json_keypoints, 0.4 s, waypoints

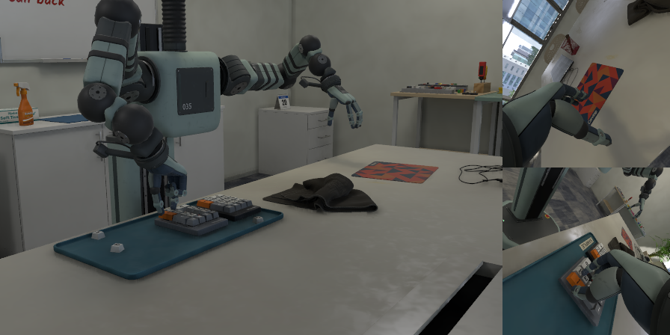R 409 -377 43, 0 1 -100, -15 99 1, 14, tips 12 21 104, 12 58 105, 6 37 58, -9 34 52. L 377 378 128, 1 0 -100, -100 8 -1, 77, tips 12 6 104, 17 -82 106, 4 -85 105, -11 -85 102. Base. Camera 1171 -1070 334, -61 77 -20, 78 62 -1
{"right": {"points": [408.7, -377.7, 163.2, 411.3, -393.6, 43.1, 406.3, -359.8, 43.4], "thumb": [12.3, 20.6, 104.5], "index": [12.4, 57.6, 105.1], "middle": [5.8, 37.3, 57.5], "ring": [-8.6, 34.0, 52.4]}, "left": {"points": [375.9, 378.1, 247.8, 328.5, 381.7, 127.5, 424.8, 373.8, 128.1], "thumb": [12.3, 6.0, 104.3], "index": [17.4, -81.8, 106.5], "middle": [3.5, -84.8, 105.0], "ring": [-10.7, -84.9, 102.5]}, "base": [0.0, 0.0, 0.000]}

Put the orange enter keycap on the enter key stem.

{"right": {"points": [406.5, -384.5, 169.2, 409.2, -401.2, 49.1, 403.9, -365.9, 49.3], "thumb": [12.5, 20.1, 104.6], "index": [13.1, 60.1, 105.0], "middle": [4.7, 37.9, 60.4], "ring": [-8.6, 34.0, 55.7]}, "left": {"points": [375.8, 377.8, 247.8, 328.7, 381.8, 127.3, 425.2, 373.1, 128.3], "thumb": [12.4, 6.5, 104.5], "index": [17.8, -85.1, 105.3], "middle": [3.7, -84.8, 105.1], "ring": [-11.3, -84.5, 102.3]}, "base": [0.1, -0.6, 0.000]}
